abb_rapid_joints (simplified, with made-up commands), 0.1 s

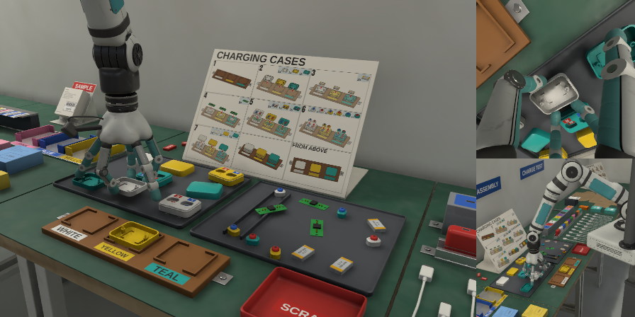R joints -43 51 104 0 25 21, 430 345 34, 0 0 -100, 93 37 0, 55, tips 0 -36 146, 102 -34 138, 20 28 147, -21 28 146, -103 -34 137. Torso joints 781. Base. Camera 136 -395 370, 57 74 -35, 79 -61 2
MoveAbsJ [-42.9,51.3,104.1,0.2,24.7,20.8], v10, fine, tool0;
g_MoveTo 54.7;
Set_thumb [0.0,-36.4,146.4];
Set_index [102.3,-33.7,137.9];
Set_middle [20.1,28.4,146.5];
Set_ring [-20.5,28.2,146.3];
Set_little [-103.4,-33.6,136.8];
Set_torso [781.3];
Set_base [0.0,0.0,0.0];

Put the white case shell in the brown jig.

MoveAbsJ [-42.9,49.0,105.9,0.2,25.2,20.9], v100, fine, tool0;
g_MoveTo 39.9;
Set_thumb [0.0,-32.3,145.1];
Set_index [102.1,-33.7,138.0];
Set_middle [19.1,26.0,146.0];
Set_ring [-20.1,26.2,145.9];
Set_little [-102.2,-33.2,137.6];
Set_base [0.1,0.1,0.0];
